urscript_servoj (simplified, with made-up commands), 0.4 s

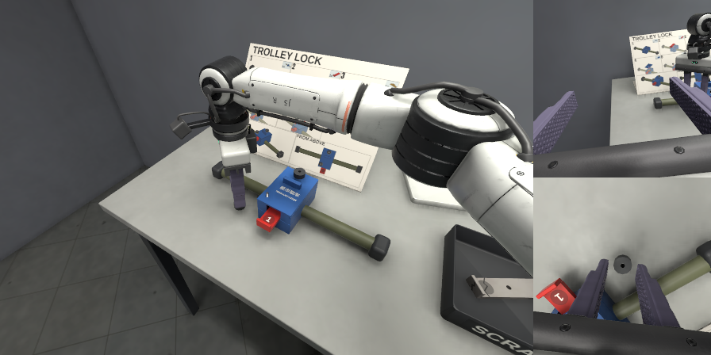R joints 92 -3 -92 55 -88 89 -42, 532 44 849, 0 0 -100, 98 19 0, 39. L joints -14 42 56 114 114 -70 139, 426 414 1057, 81 -58 -7, -58 -81 3, 128. Torso joints 278. Base. Camera 153 -4 1252, 73 -3 -68, -5 -100 0
right: servoj([1.5977, -0.0597, -1.6015, 0.9658, -1.5328, 1.5571, -0.7387])
right: rq_move(178)
left: servoj([-0.2488, 0.7305, 0.9790, 1.9964, 1.9839, -1.2158, 2.4228])
left: rq_move(0)
set_torso([0.278])
set_base([0.000, 0.000, 0.0000])

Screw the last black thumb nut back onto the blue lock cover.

right: servoj([1.5622, -0.0625, -1.6210, 0.9576, -1.5515, 1.5230, -0.7430])
set_base([0.000, 0.000, 0.0003])
